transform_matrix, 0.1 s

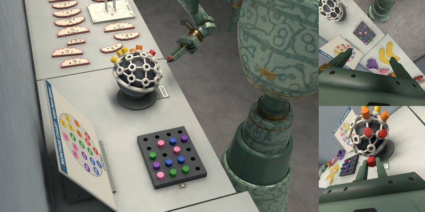R 105 -443 939, 93 -10 -35, -26 -85 -45, 24. L 404 -75 1413, 0 0 -100, 0 100 0, 110. Base. Camera 1180 427 1959, -55 -48 -69, -67 74 2
right matrix: 0.255 -0.263 0.931 0.105 -0.511 -0.854 -0.101 -0.443 0.821 -0.450 -0.352 0.939; gripper: 0.024
left matrix: -1.000 0.000 0.000 0.404 0.000 1.000 0.000 -0.075 0.000 0.000 -1.000 1.413; gripper: 0.110
base: 0.000 0.000 0.000

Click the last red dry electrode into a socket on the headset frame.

right matrix: 0.247 -0.269 0.931 0.123 -0.511 -0.852 -0.111 -0.450 0.823 -0.449 -0.348 0.936; gripper: 0.012
left matrix: -1.000 0.000 0.000 0.405 0.000 1.000 0.000 -0.074 0.000 0.000 -1.000 1.413
